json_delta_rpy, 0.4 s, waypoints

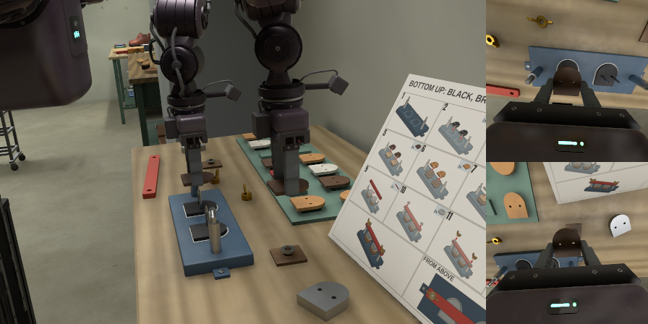R 437 -146 123, 0 0 -100, 6 -100 0, 53. L 301 20 94, 0 0 -100, 7 -100 0, 53. Base. Camera 275 -854 398, 13 94 -31, 99 -16 -7

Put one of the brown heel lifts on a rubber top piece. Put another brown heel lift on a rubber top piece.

{"right": {"position": {"x": 0.0, "y": -0.3, "z": 0.0}, "grip": 0.39}, "left": {"position": {"x": -1.2, "y": -0.8, "z": -8.5}, "grip": 0.39}, "base": {"forward": 0.2, "left": 0.1, "turn_left": 0.0}}
